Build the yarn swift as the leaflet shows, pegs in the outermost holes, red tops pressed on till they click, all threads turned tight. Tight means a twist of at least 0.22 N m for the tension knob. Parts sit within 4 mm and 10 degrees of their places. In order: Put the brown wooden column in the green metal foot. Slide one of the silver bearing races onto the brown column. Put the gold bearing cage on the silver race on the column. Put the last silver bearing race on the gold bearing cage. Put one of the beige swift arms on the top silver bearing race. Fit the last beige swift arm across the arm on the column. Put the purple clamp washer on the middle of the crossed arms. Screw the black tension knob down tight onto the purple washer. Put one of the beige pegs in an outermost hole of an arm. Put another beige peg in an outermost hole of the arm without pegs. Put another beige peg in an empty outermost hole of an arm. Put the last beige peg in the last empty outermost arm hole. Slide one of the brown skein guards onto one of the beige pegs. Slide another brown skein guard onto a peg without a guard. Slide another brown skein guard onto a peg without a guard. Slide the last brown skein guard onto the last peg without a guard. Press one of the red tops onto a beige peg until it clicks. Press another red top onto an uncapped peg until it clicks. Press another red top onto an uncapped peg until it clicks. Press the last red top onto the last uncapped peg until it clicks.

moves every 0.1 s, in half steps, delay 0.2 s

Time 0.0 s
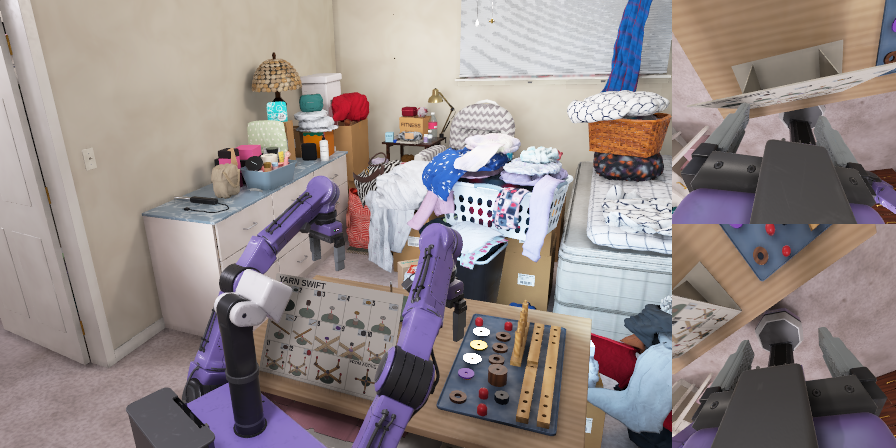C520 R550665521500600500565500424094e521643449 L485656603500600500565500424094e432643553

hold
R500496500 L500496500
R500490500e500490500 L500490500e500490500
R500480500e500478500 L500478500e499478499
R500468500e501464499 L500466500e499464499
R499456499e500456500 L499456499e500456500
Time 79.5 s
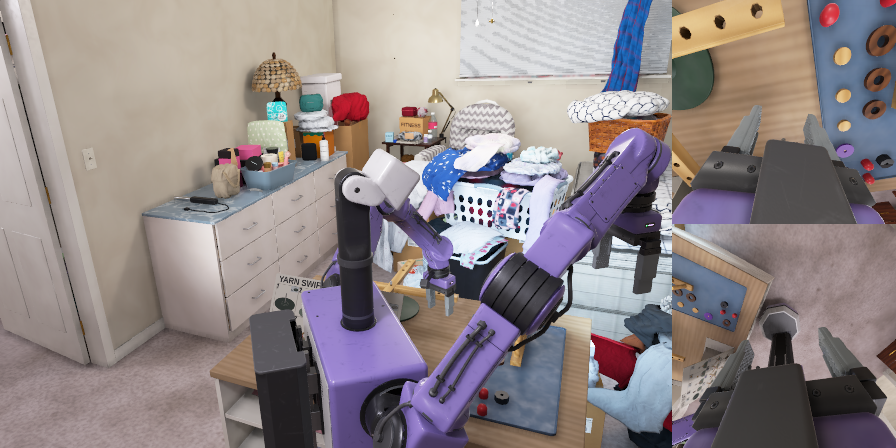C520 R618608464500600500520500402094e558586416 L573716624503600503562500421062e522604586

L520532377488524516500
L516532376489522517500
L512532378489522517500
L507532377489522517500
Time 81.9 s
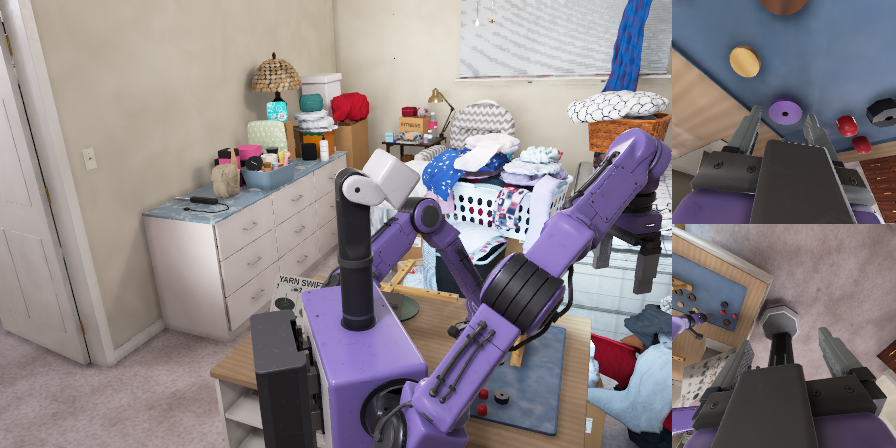C520 R619608464500600500520500402094e558586416 L578736575477597492534500406062e546612572

hold
L500500500500500500470
hold
hold
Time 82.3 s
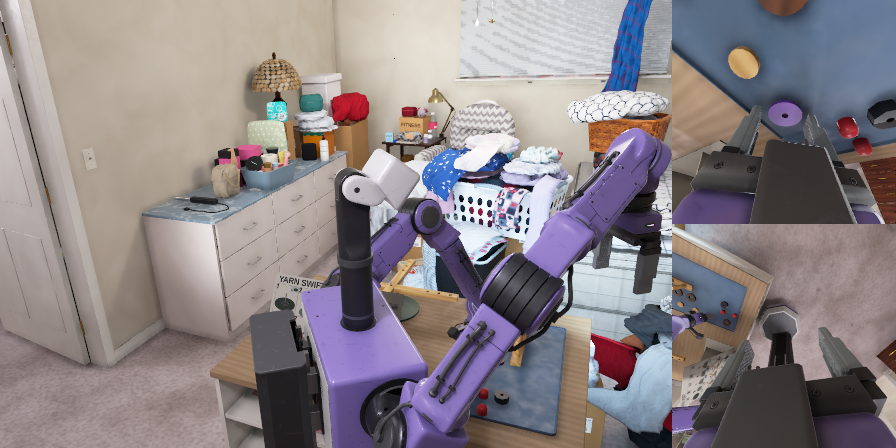C520 R619608464500600500520500402094e558586416 L578736575477597492534500406060e547612572

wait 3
L491484519500506500500
L481468542500514500500
L468458574500522500500
L458456597500528500500
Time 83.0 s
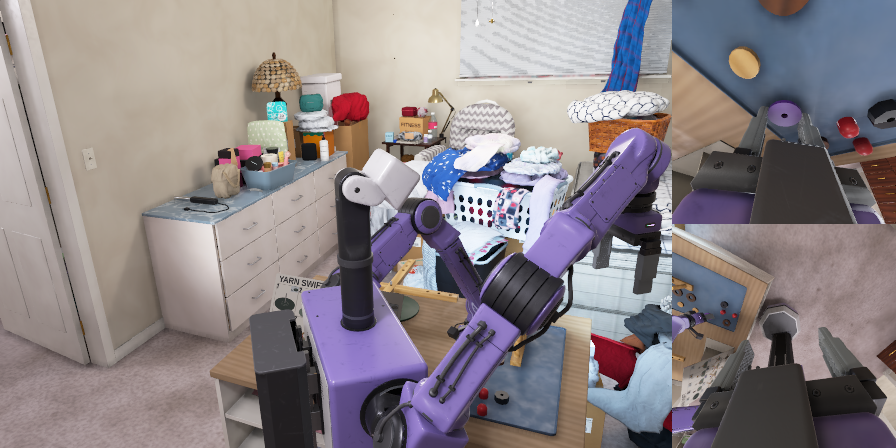C520 R619608464500600500520500402094e558586416 L577735577477597492532500405045e544610573

L454458612500532500500
L453464617500536500500
L453468617501536501500e440498545
L451468615501536501500
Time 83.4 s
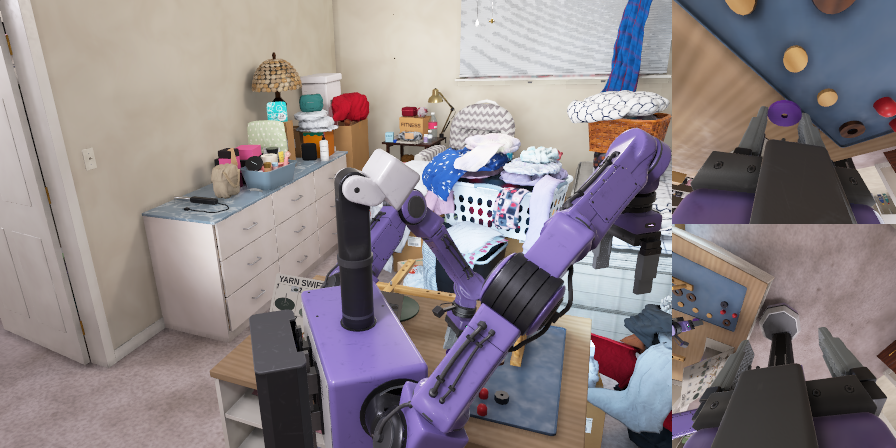C520 R618608464500600500520500402094e558586416 L570727595476597496514499401045e533606581

L451468618501536501500
L451468618501536501500
L451468618501536501500
L453468617503536500500
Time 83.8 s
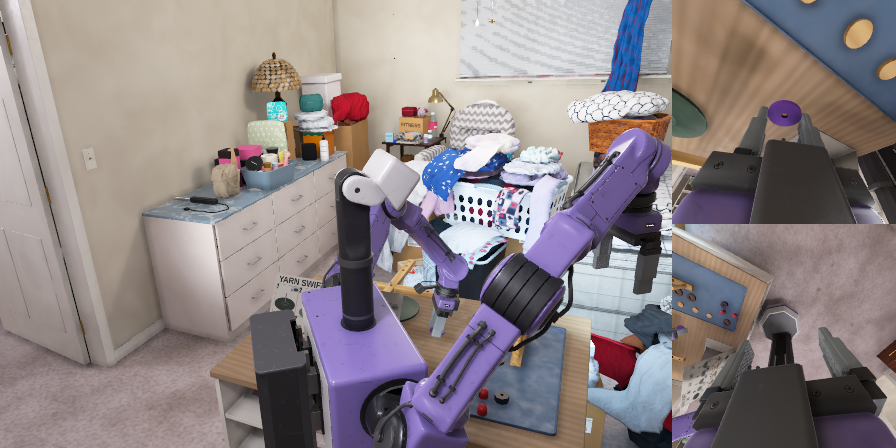C520 R619608464500600500520500402094e558586416 L560720620476597502488499401045e522607589

L453468617503536500500e445520534
L453468617500536500500
L451468618500534500500
L453468620503534500500
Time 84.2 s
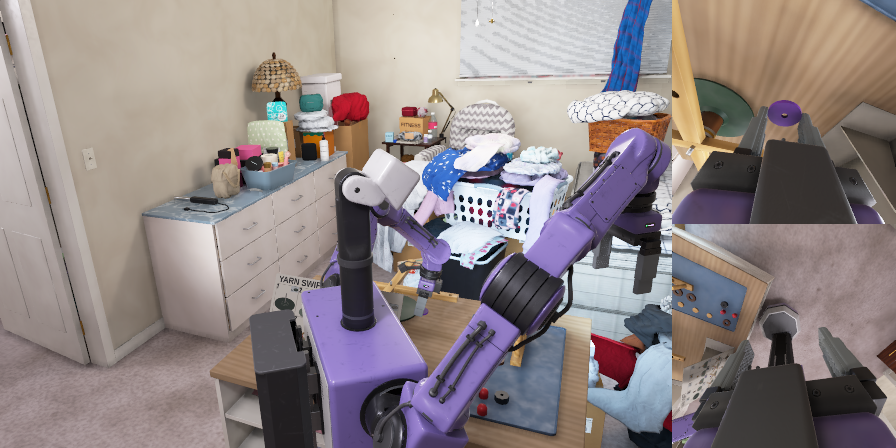C520 R619608464500600500520500402094e558586416 L552715639477597507468500405045e511610595

L454472618503536500500
L456474617503536500500
L459482604503532500500e473550527
L467490586503526500500
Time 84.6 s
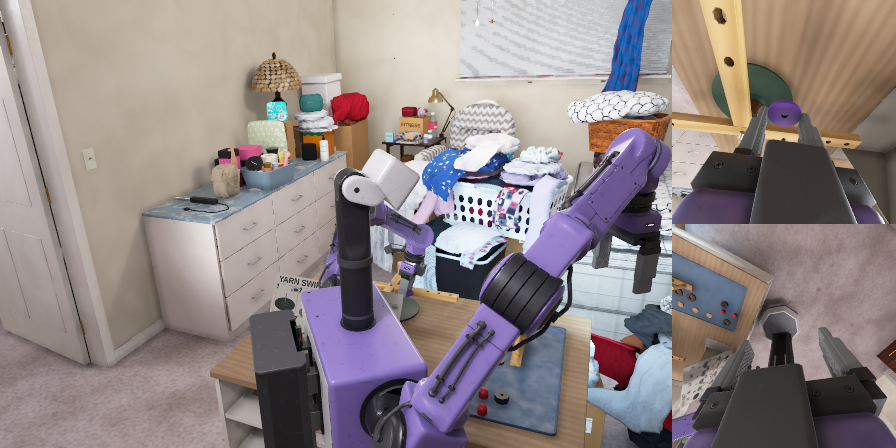C520 R619608464500600500520500402094e558586416 L543709664480597513444499417045e504617601

L478496553501516501500
L491498524
hold
hold
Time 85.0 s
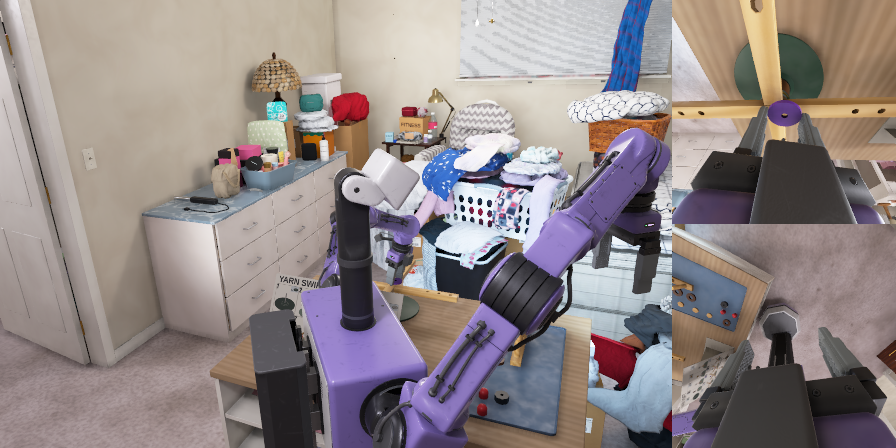C520 R618608464500600500520500402094e558586416 L538708675481597515435499424045e502624604

hold
hold
hold
L492500517506500505500
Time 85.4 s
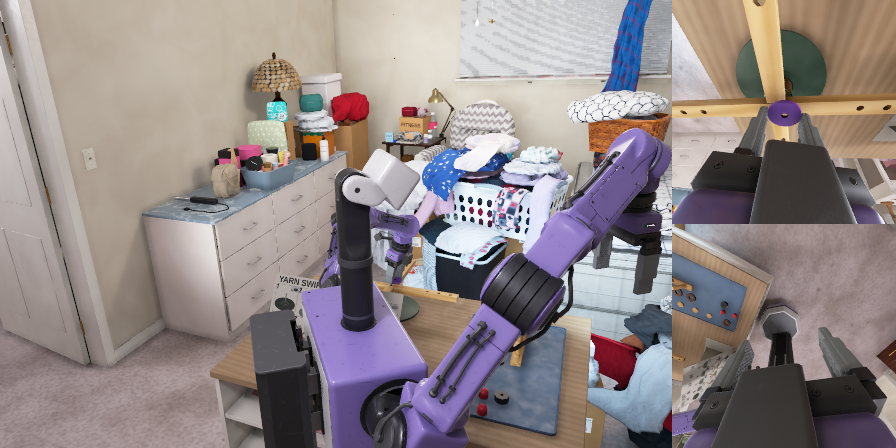C520 R619608464500600500520500402094e558586416 L538708676481597516435500424045e503624604

L484502532510500512500
L483504533512500514500
L488504525510500509500
L495506512
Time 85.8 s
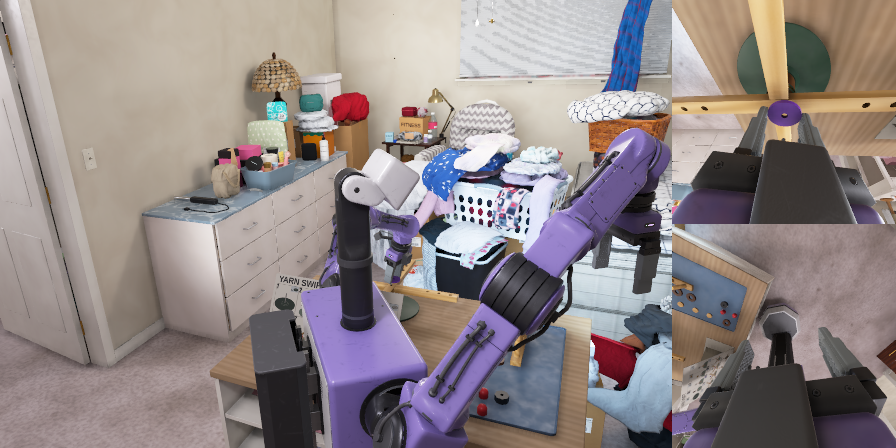C520 R618608464500600500520500402094e558586416 L536708679476595520435500424045e506626604

L497508503
L499510499
L499512499
L501512499
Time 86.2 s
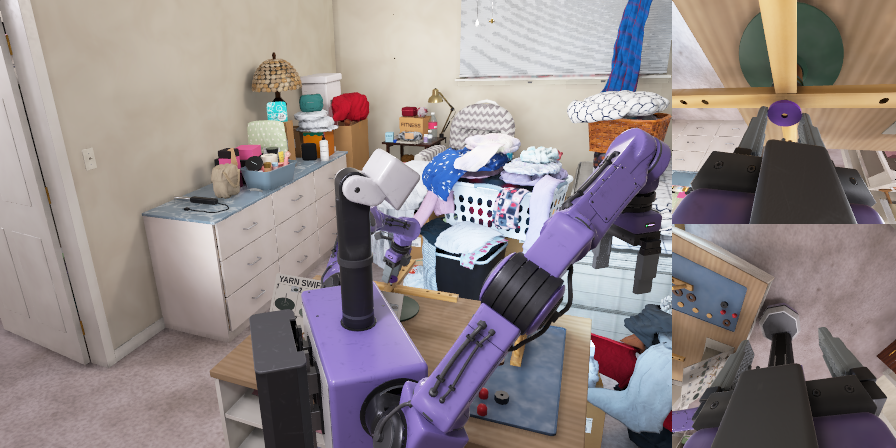C520 R618608464500600500520500402094e558586416 L535710682474594523435500424045e507627604

L503514497
L503514497
L503514497
L503510497
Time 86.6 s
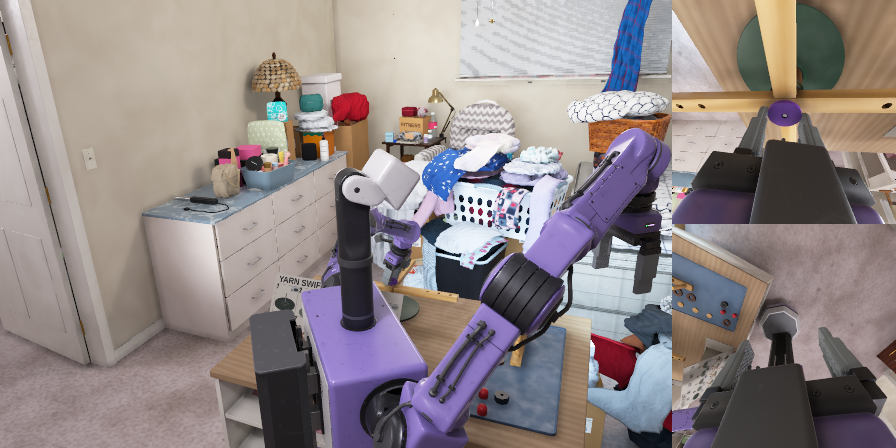C520 R618608464500600500520500402094e558586416 L535713681474594523435500424045e508628604

L503506497
L501504499493500493500
L500506500487500485500
L499506501487500485500
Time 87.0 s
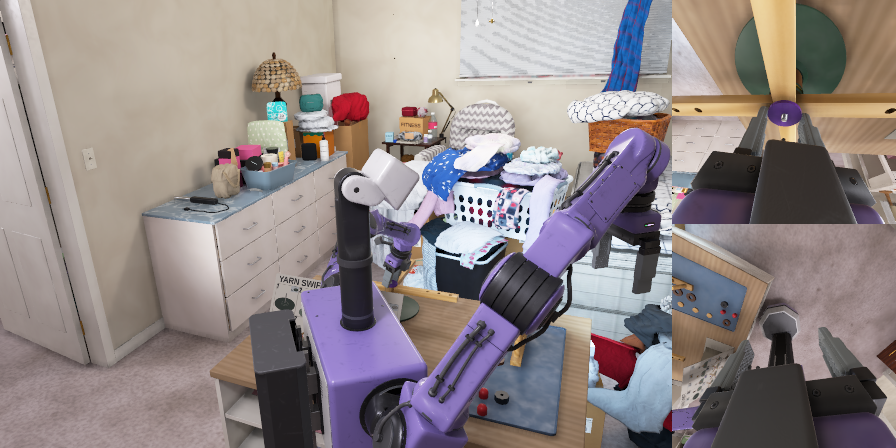C520 R618608464500600500520500402094e558586416 L535714681474594523435501424045e508629604

L499506501492500490500
hold
hold
hold
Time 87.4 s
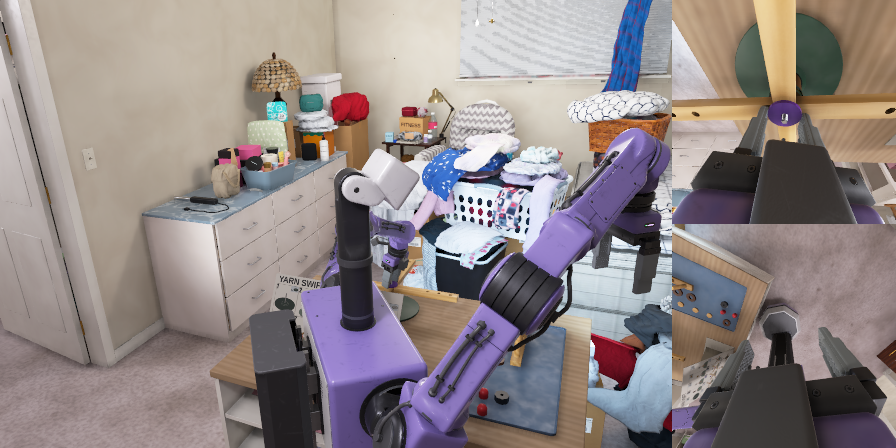C520 R618608464500600500520500402094e558586416 L535715682481597516435500424045e505632605

hold
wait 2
L500500500500500500510
hold
hold
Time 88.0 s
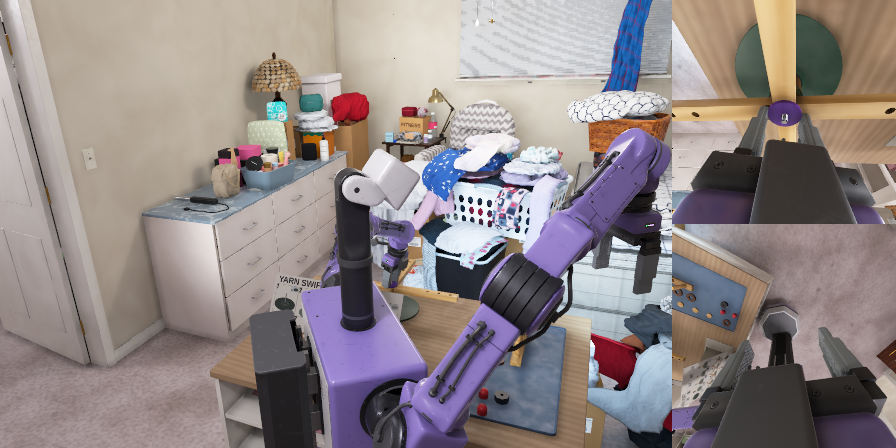C520 R619608464500600500520500402094e558586416 L535715682481597516435500424046e505632605

hold
L502490491
L509472478499496499500
L522458455498492496500
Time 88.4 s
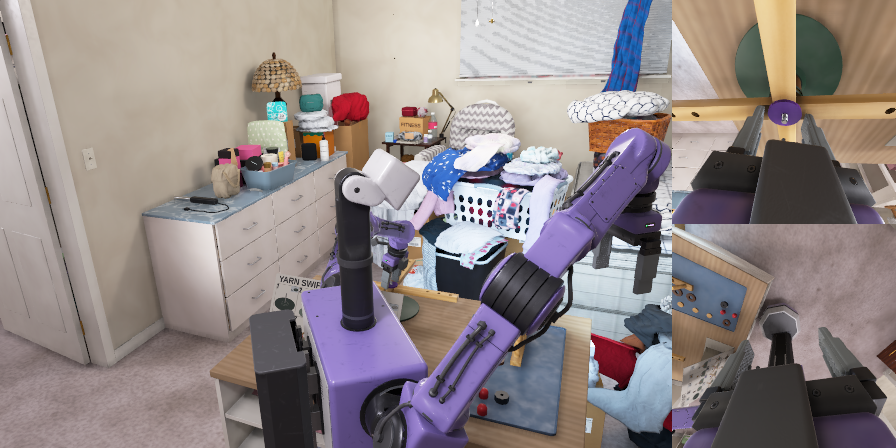C520 R619608464500600500520500402094e558586416 L535715681481597516435500424055e505631605

L535454426498486496500
L542468403497484497500e488432475
L548490392496482496500e507434471
L550510389496480496500e526442469
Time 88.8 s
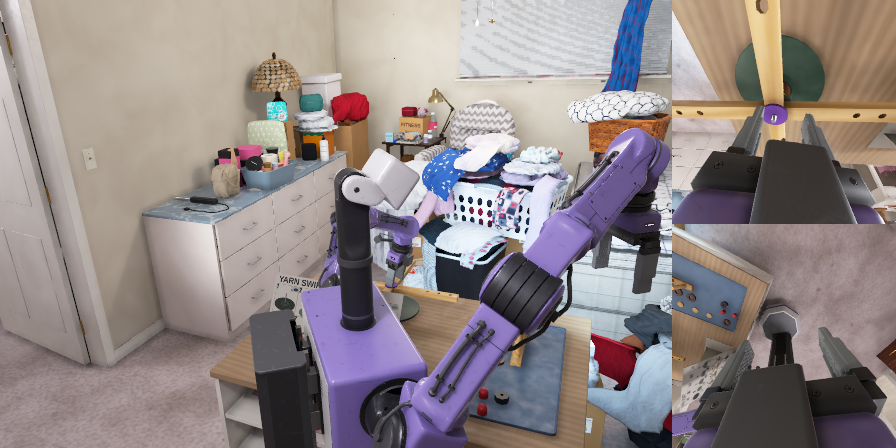C520 R618608464500600500520500402094e558586416 L541707669483597514440501420055e502620602

L552518387496478496500
L552522387496478496500
L552522387494480495500
L552522387494480495500
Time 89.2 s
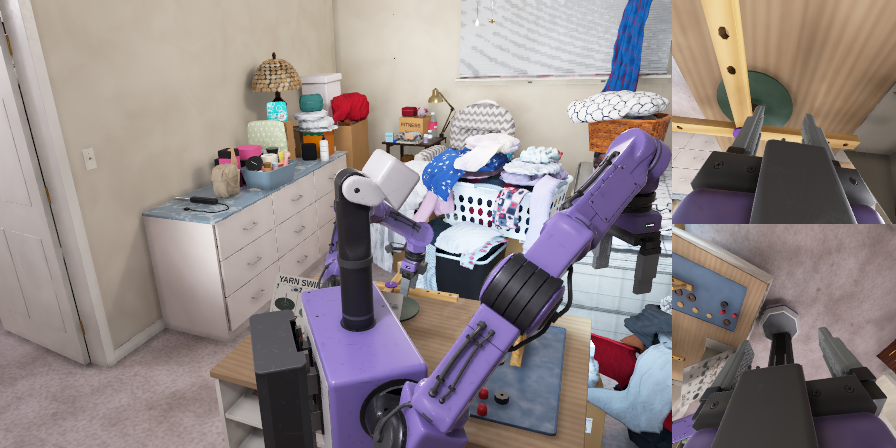C520 R619608464500600500520500402094e558586416 L550710649484598510452501412055e507610596

L553520386495480493500
L554520387497480494497e536478473
L553520389497480494500
L553522389497480494500
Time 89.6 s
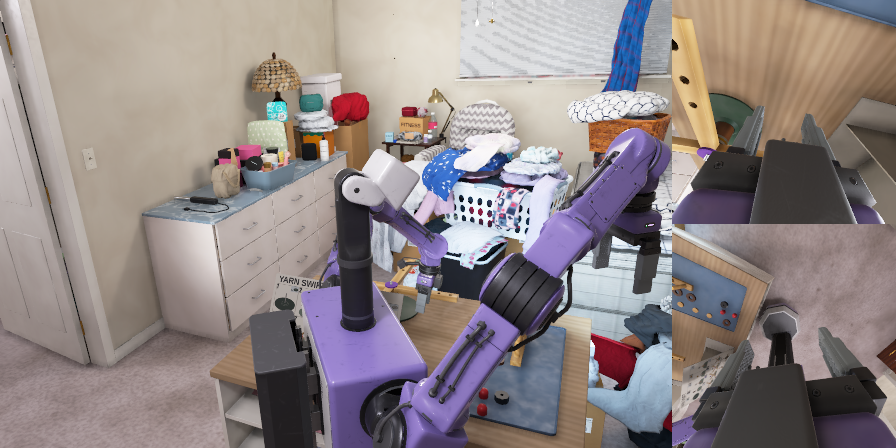C520 R618608464500600500520500402094e558586416 L560714628486599506464501407055e514604590

L553522389497480494500
L553520389497482494500
L552520390498482493500
L552520390497480492500
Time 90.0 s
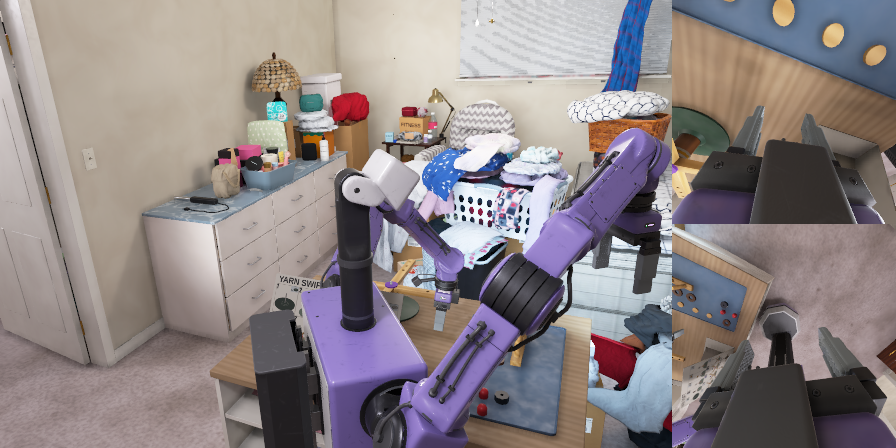C520 R619608464500600500520500402094e558586416 L570718607489599503476500403052e523601584

L552520390497480492500
L553520389498480493500e552500455
L553520389498480493500e553502451
L553520389498480493500
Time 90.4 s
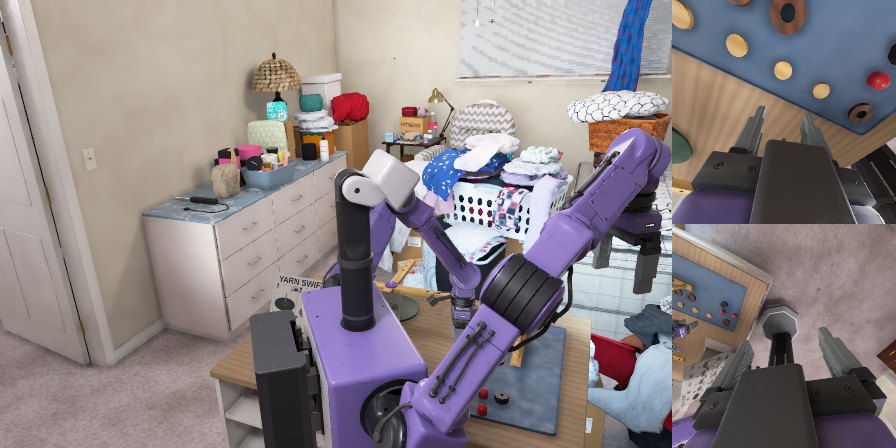C520 R618608464500600500520500402094e558586416 L579721586493600501489501401052e533600574

L553520391498480493500
L553520391498480493500
L553520391498482493500
L549518399500482494500
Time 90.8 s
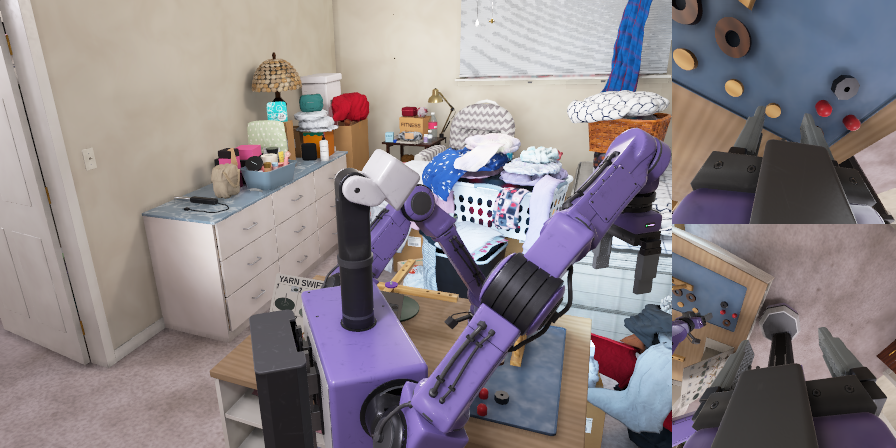C520 R619608464500600500520500402094e558586416 L589725565497600500502500400052e543601563

L543516412500484494500
L530512438
L516506468
L504502490499498499500
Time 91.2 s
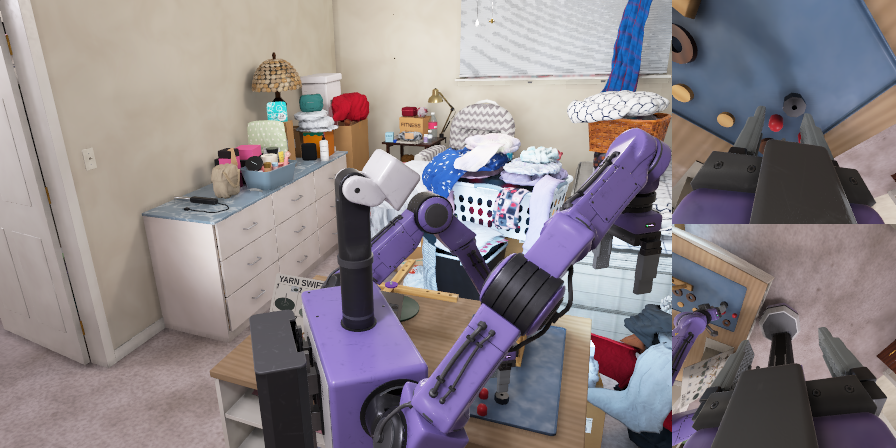C520 R619608464500600500520500402094e558586416 L597729548500600500512500401052e551603550

L500500500
hold
hold
L501512501
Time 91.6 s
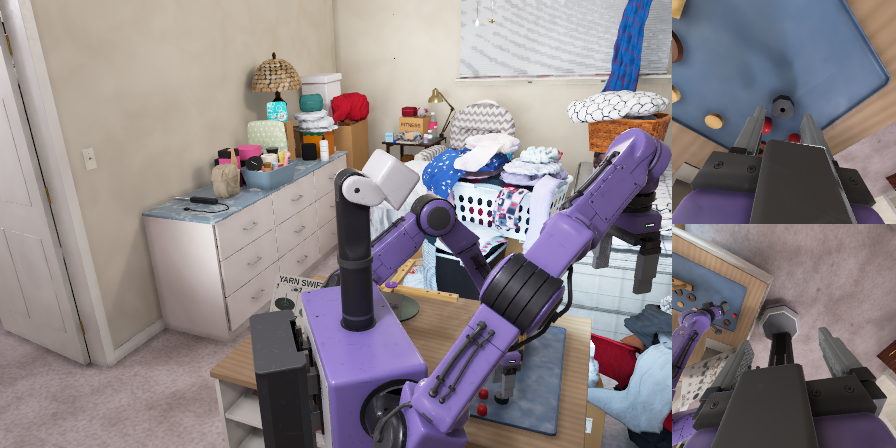C520 R618608464500600500520500402094e558586416 L597729547501600500513500401052e551604550

L502528504
L500540506501500501500
L500540503
L500530500
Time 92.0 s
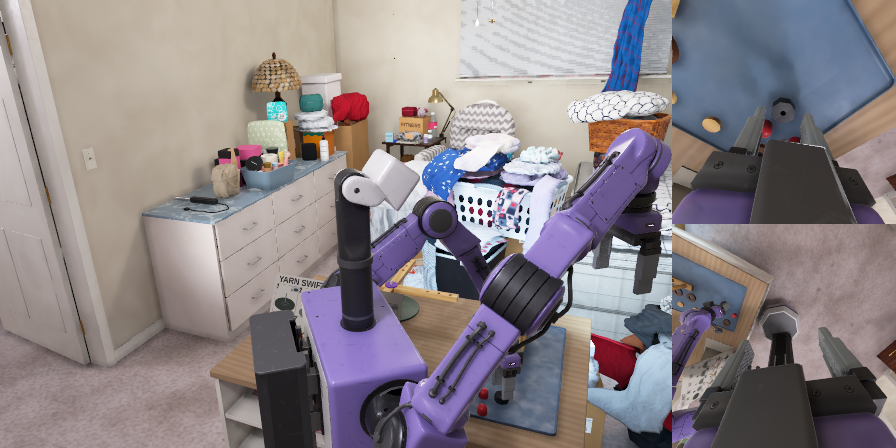C520 R618608464500600500520500402094e558586416 L597733548500600500513500401052e553607550

hold
hold
L499500501
L499500501500500500469
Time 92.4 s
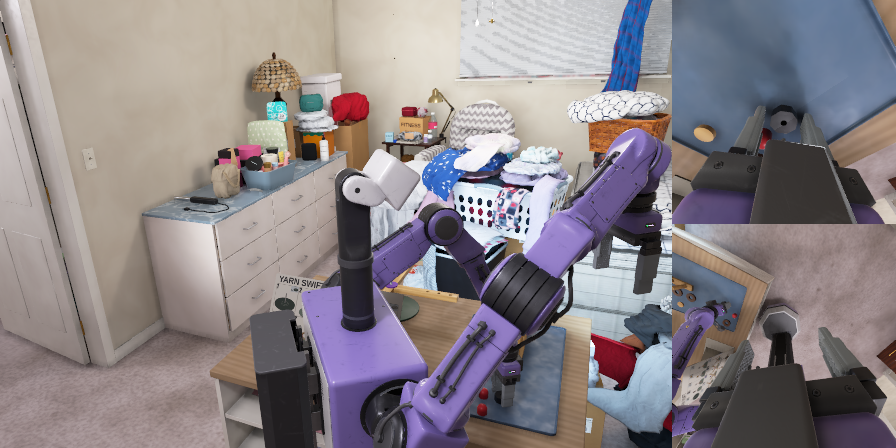C520 R619608464500600500520500402094e558586416 L598737548500600500513500401052e555610550

hold
hold
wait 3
L501480493
L504456484
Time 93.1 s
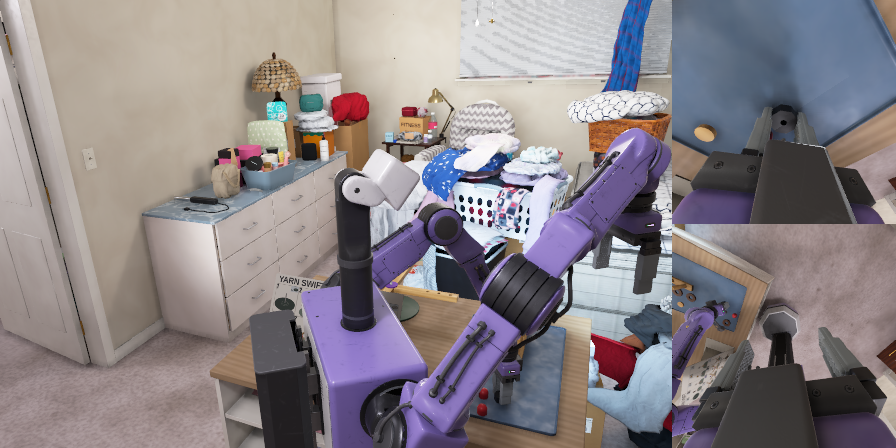C520 R619608464500600500520500402094e558586416 L597737548500600500513500401034e555609550

L507424474
L507404469
L508394464
L508392464
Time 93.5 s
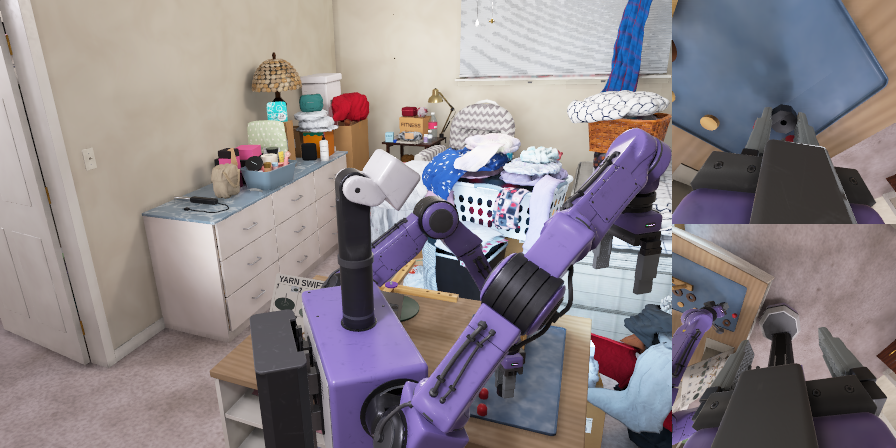C520 R619608464500600500520500402094e558586416 L599725544500600501513500401034e550601547

L508392464e449450494
L510390466e447454495
L510390466
L508390464
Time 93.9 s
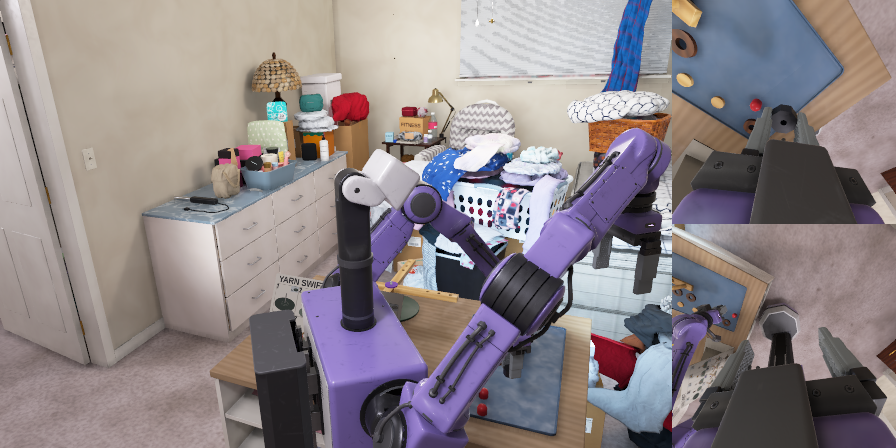C520 R619608464500600500520500402094e558586416 L600705537500600501513501401034e540591545

L508392464
L510392463
L511392464
L510394466
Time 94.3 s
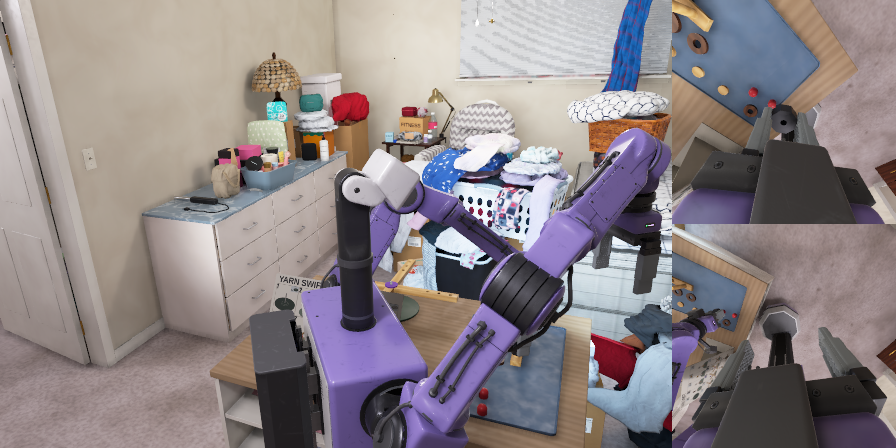C520 R618608464500600500520500402094e558586416 L602684530500600501513501401034e531585542

L509406470
L506424476
L502454486
hold
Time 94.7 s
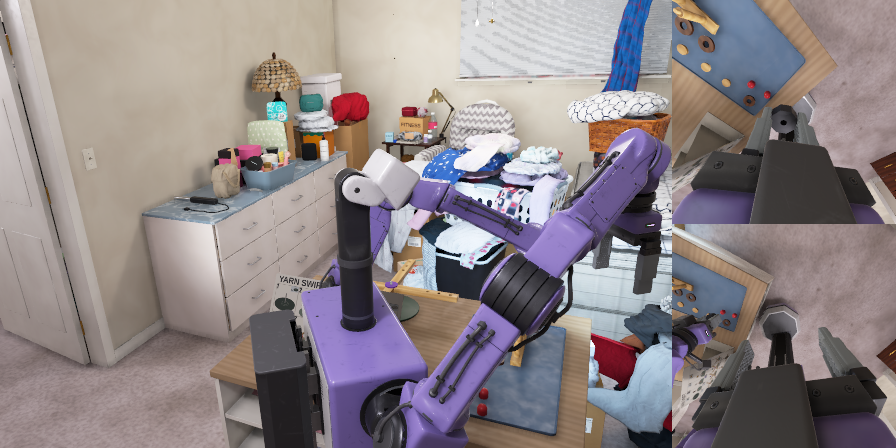C520 R618608464500600500520500402094e558586416 L603666525500600501513501401034e526582540

hold
hold
hold
L500500500
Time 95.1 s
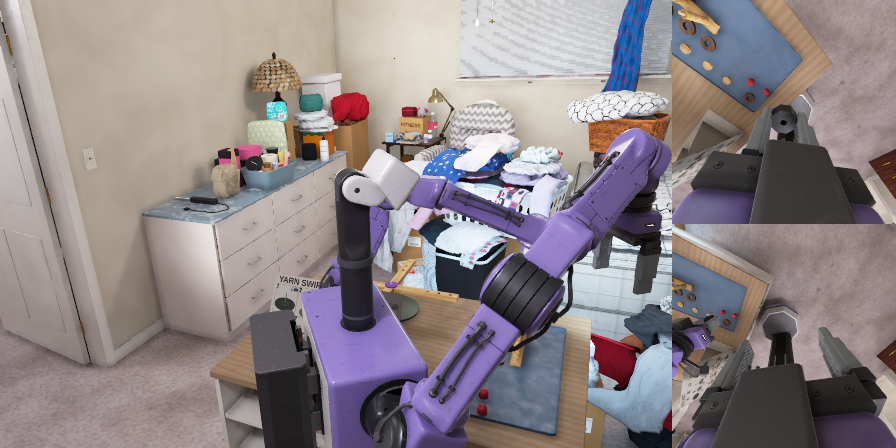C520 R619608464500600500520500402094e558586416 L603663524500600500513500401034e525582539

hold
B500500501
B500500505
L500500500 B499500510
B499500516
B499500521
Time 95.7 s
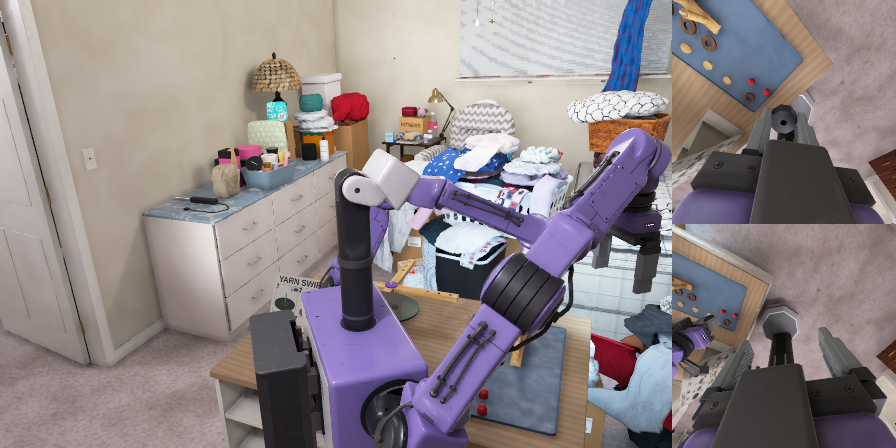C520 R619608465500600500521500402094e559586417 L603663525500600501514501401034e524582540

B498500526
R500500503 L499500501 B498500530
B498500535
B498500540
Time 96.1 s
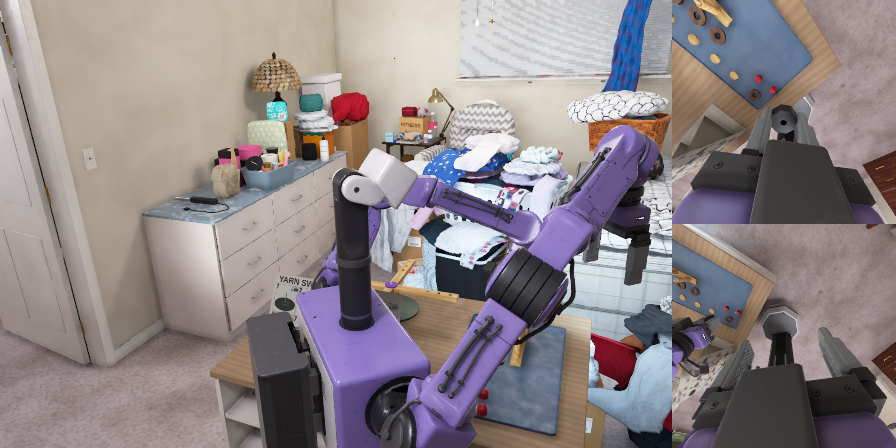C520 R618608475500600500529500404094e562586422 L597664534500600500522500402034e518582542

B497500545
B497500549
L499500501 B496500554
B496500558
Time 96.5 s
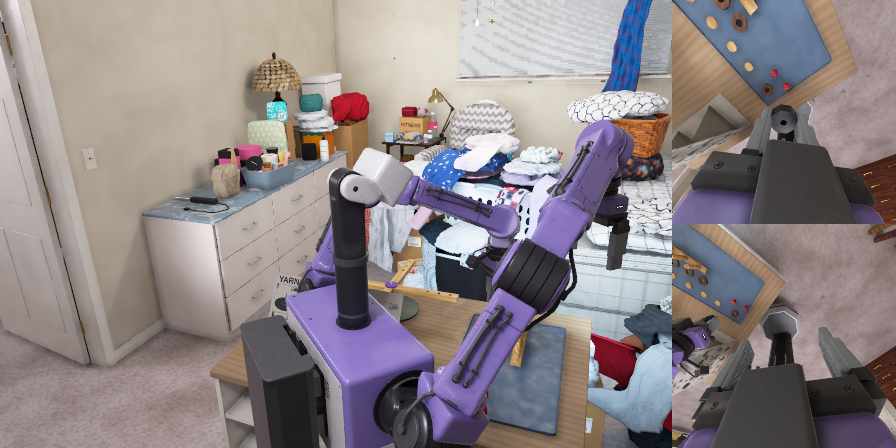C520 R615608494500600500543500410094e567586432 L585664549500600500536500407034e507582545

B496500561
R499500501 L499498501 B496500565
R499500501 B496500569
B496500572
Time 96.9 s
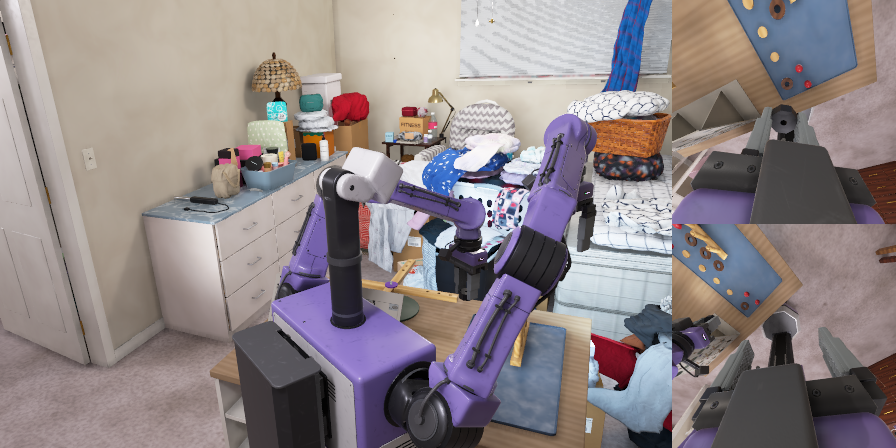C520 R607608514500600500557500418094e571586446 L570664563500600500551500414034e492582546

B495500574
B495500577
B495499579
B495499582
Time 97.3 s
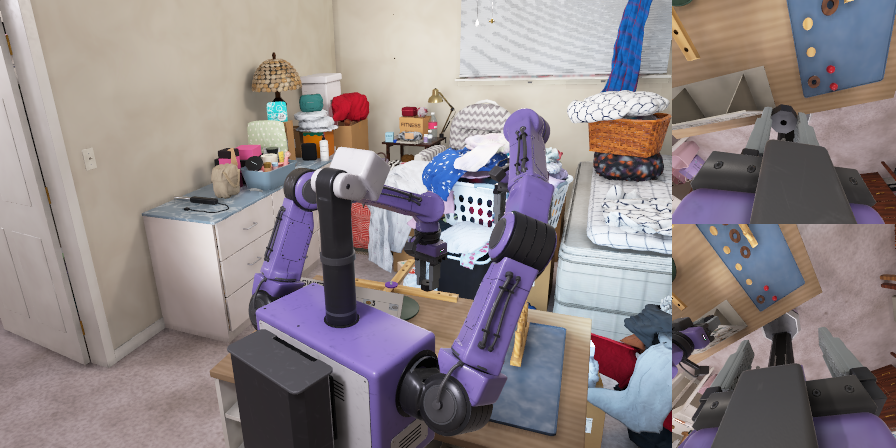C520 R593608538500600500574500433094e572586464 L545664578500600500569500428034e473582544

L499500499 B495499583
B495499584
B494499585
B494499586
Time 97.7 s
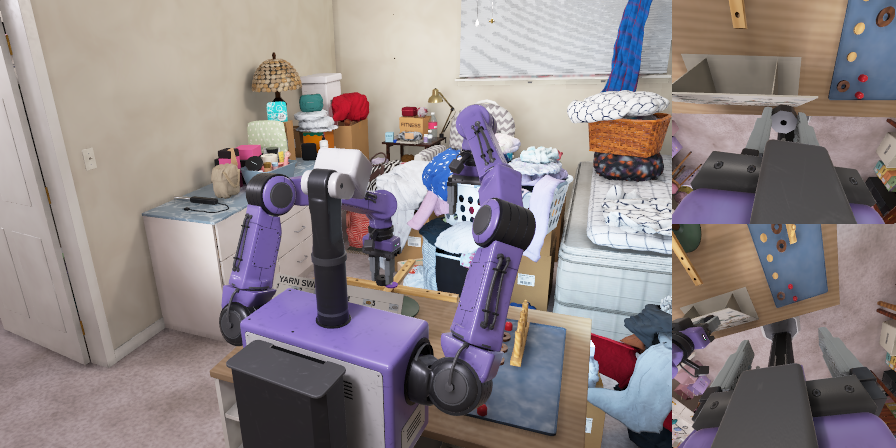C520 R567608564500600500590500456094e569586484 L510664588500600500587500450034e453582537

R499498499 L499498499 B495499586
B495499586
B495499586
B494499586
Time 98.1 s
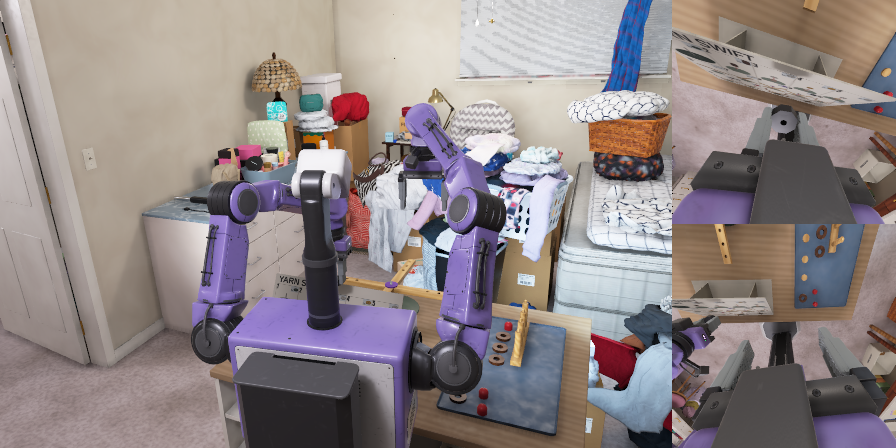C520 R542608578500600500597500478094e561586503 L481663589500600500596500471034e435582524

B495499585
B495499584
B495499582
B495499581
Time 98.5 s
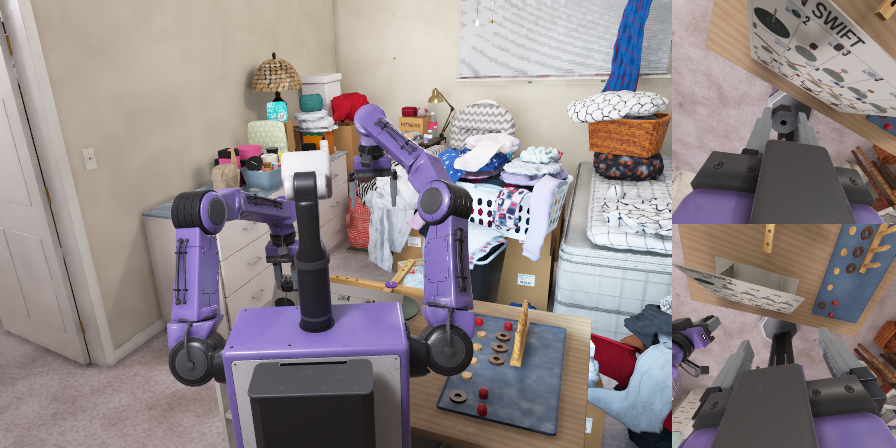C520 R510608587500600500600500503094e548586519 L449663582500600500600500496034e421582507

R501500499 B495499578
B495499576
B496499573
B496499570
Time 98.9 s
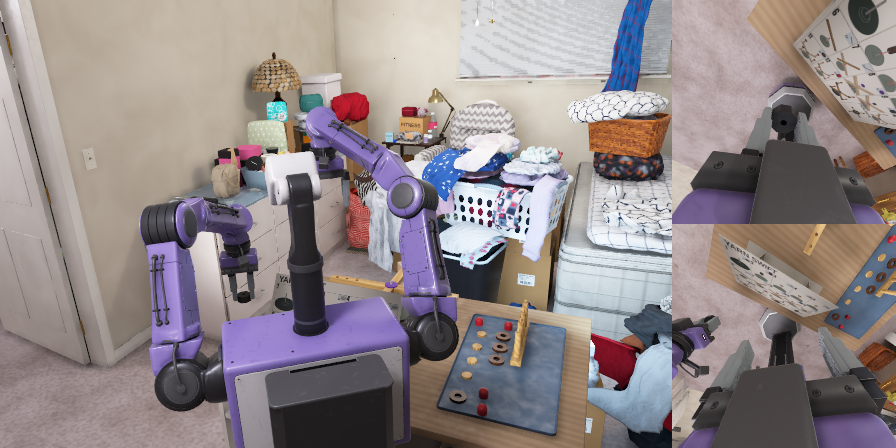C520 R480608588500600500596500527094e533586531 L421664568500600500598500520034e412582489

B496499567
B496499564
B497499560
B497499556
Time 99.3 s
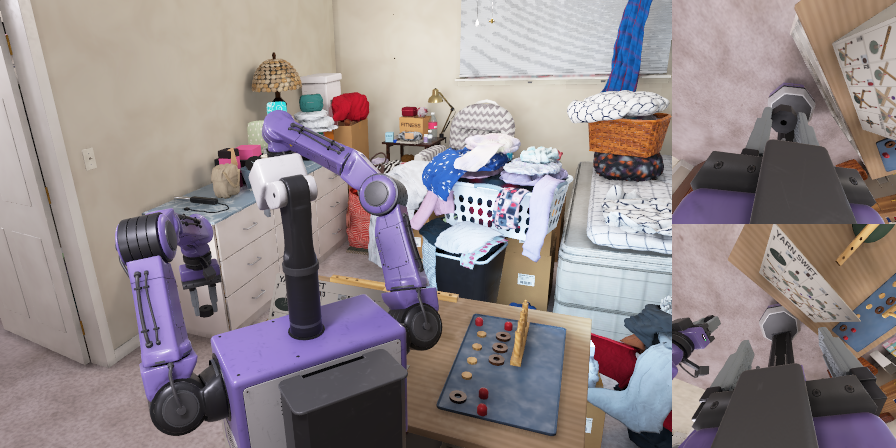C520 R455608582500600500589500546094e518586538 L401664551500600500592500540034e408582472

L501500501 B497499552
R503500500 B497499548
B498499543
B498499538
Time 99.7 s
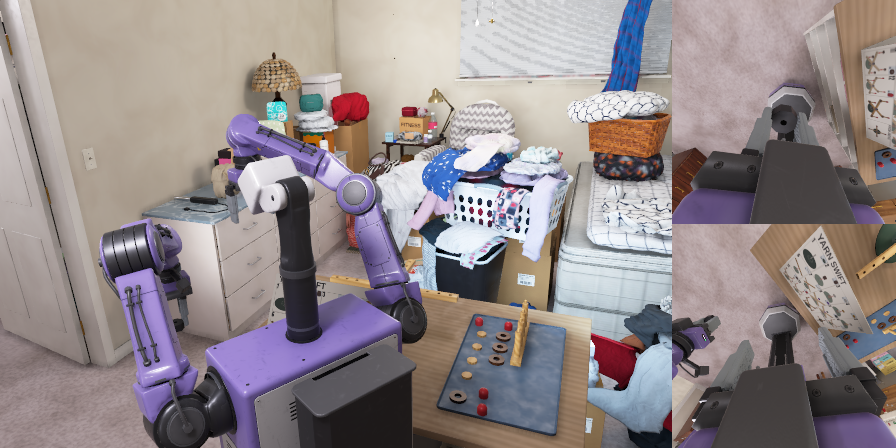C520 R436608575500600500580500560094e505586541 L388664536500600500584500554034e408582458

R501500501 B498499534
B498499529
B499499523
L501498501 B500499518
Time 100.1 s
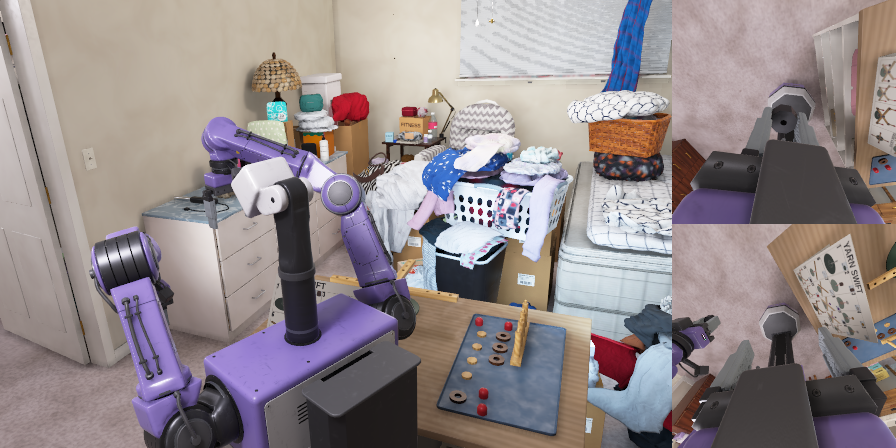C520 R425608568500600500574500568094e497586542 L381664524500600500578500562034e409582450

B500499514
R503500503 L503500503 B500499509
B501499505
B505499508
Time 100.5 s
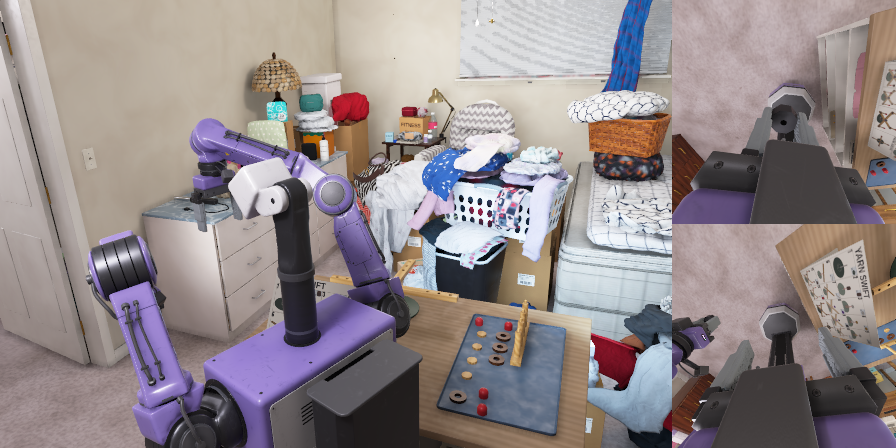C520 R420608566500600500571500571094e494586542 L378663520500600500575500566034e409582446

B514499520
R496502502 B524500537
L492504503 B532501555
R485506502 L487506502500500497500 B539502568
